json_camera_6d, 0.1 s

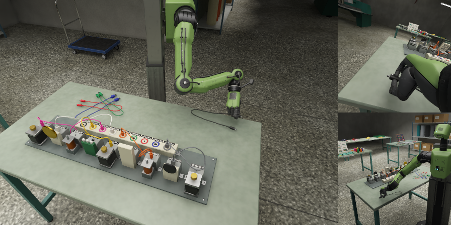R 362 27 1104, 24 87 44, -47 50 -73, 2, tips 18 34 106, 18 58 107, 7 44 65, -10 42 58. Base. Camera 796, -1 -75 -66
{"arm": {"position": [0.362, 0.027, 1.104], "rotation": [0.852, 0.029, -0.523, -0.466, 0.497, -0.732], "gripper": 0.002, "thumb": [0.018, 0.034, 0.106], "index": [0.018, 0.058, 0.107], "middle": [0.007, 0.044, 0.065], "ring": [-0.010, 0.042, 0.058]}, "base": [0.000, 0.000, 0.000]}

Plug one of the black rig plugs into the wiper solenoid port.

{"arm": {"position": [0.378, -0.014, 1.060], "rotation": [0.928, -0.097, -0.359, -0.282, 0.445, -0.850], "gripper": 0.000, "thumb": [0.018, 0.041, 0.103], "index": [0.019, 0.050, 0.104], "middle": [0.007, 0.045, 0.063], "ring": [-0.010, 0.043, 0.056]}, "base": [0.000, 0.000, 0.000]}
